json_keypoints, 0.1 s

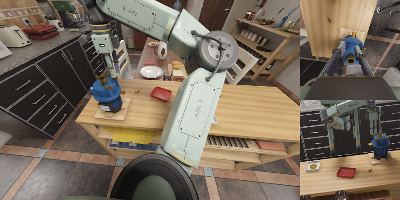R 614 200 255, 1 0 -100, -99 -15 -1, 26. Base. Head 5 47. Camera 236 7 490, 68 6 -73, 9 -100 0
{"arm": {"points": [613.4, 199.4, 374.6, 636.8, 203.4, 254.8, 591.4, 196.3, 254.5]}, "base": [0.0, 0.0, 0.000], "head": [0.087, 0.817]}

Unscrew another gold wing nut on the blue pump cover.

{"arm": {"points": [574.8, 214.4, 372.6, 597.5, 215.3, 252.5, 551.5, 213.9, 252.6]}, "base": [0.1, 0.0, 0.000]}
